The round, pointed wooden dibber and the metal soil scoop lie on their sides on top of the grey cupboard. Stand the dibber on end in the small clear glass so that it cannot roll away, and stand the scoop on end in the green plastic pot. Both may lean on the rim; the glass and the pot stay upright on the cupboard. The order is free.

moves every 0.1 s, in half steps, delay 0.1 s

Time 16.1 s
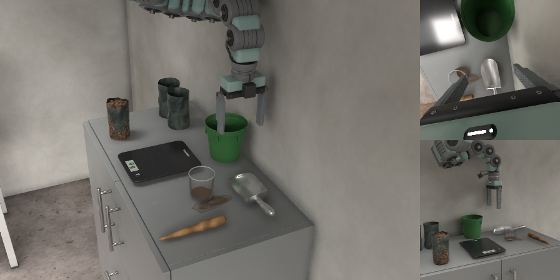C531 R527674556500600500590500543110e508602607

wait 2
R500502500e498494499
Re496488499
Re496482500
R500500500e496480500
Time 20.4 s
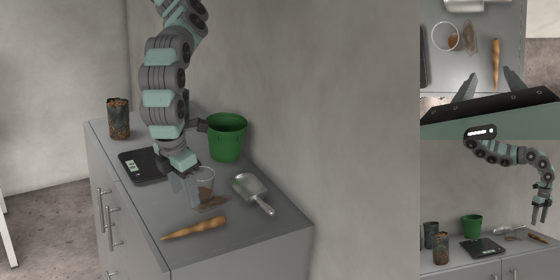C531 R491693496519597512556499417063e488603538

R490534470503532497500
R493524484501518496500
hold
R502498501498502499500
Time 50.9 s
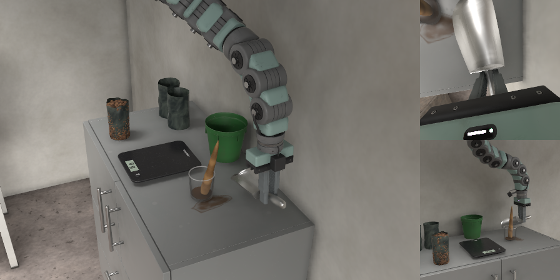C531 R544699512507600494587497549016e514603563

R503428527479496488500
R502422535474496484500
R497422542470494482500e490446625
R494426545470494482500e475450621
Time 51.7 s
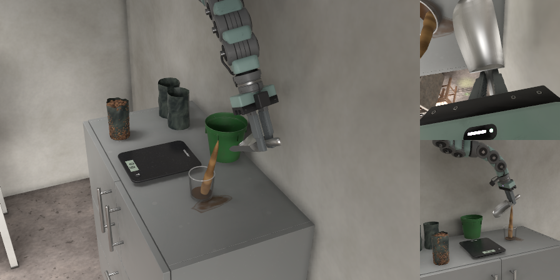C531 R542669528532587463582494557016e501591609

R492452548475496482500e398506581
R491454552475496482500e387508572
R487458555477496482500e379510558
R489460556477494482500e378506545
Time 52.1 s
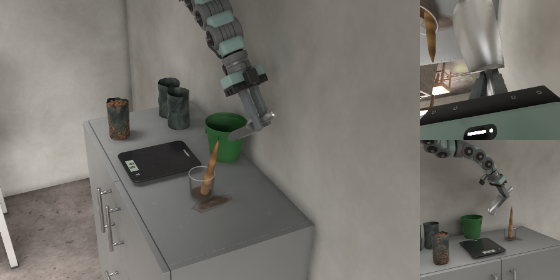C531 R539660539543576451580494560016e478592624

R488464553477496482500e379508531
R488466553477496482500
R491468552479494483500
R488476553480494484500e405508497
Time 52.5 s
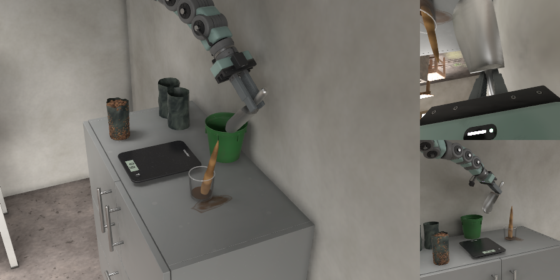C531 R536652551553560440577496564016e454593628

R490480554482494485500e408520482
R488482560482494485500e404536459
R482476568477494481500e408544445
R480476580476494480500e428550438
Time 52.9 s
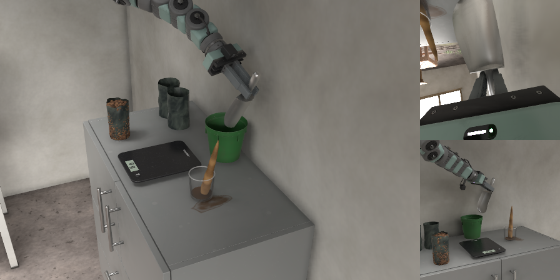C531 R532648564563544435573496568016e434600620

R481484583479496483500e459546452
R486492570485498488500
R489498539494502493500
R498502512
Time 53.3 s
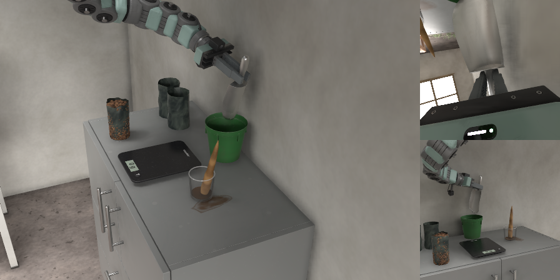C531 R529646578568530433571497570016e428607613

hold
hold
R500532500
R499568502498500499500
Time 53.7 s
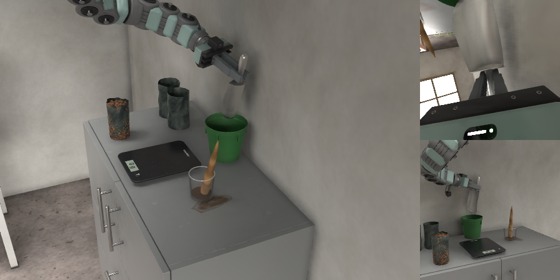C531 R529647578567530432571497570016e429609613

R499588502
R499594502
R497588501
R499576502
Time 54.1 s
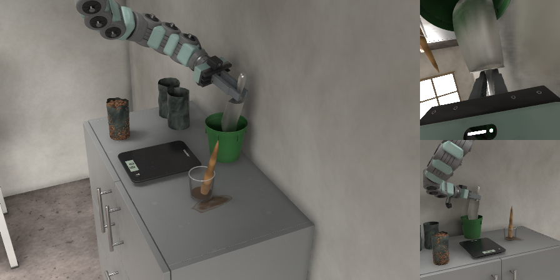C531 R529665578568527432571498570016e434620609

R499558502
R498544499502500501500
R498532499
R500524500
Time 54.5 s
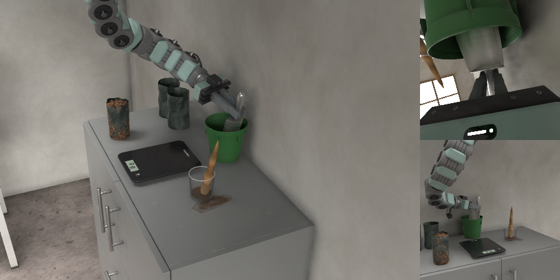C531 R529677578568528432571497570016e438625608

R502512501
hold
hold
R500500500500500500523
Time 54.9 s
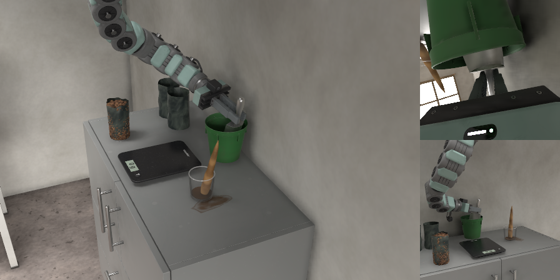C531 R529679578568528432571497570016e439625608

hold
hold
hold
hold
hold
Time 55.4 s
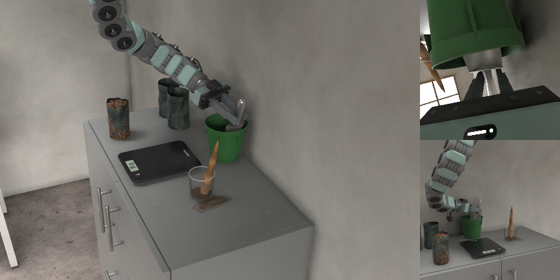C531 R529679578568528432571497570039e439625608

hold
hold
R496498505500500500526
R476490523
R455482545500500500535
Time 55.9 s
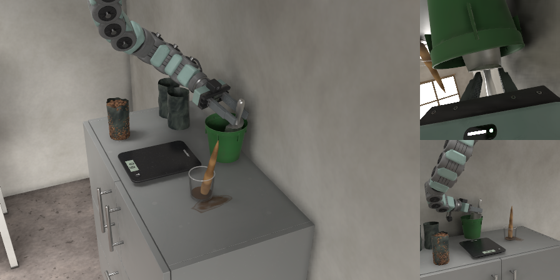C531 R527678580568528432571497570040e438624609

R441476559
R439474564
R440474561
R449478553
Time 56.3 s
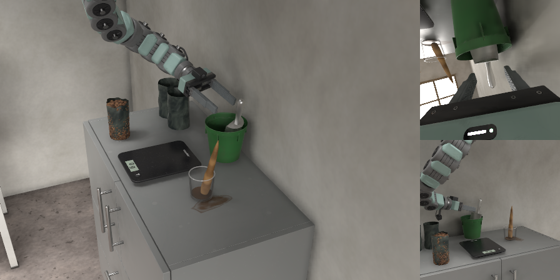C531 R514673592568529432571497570075e429618615

R470486533
hold
R500500500
R500500500500500500500
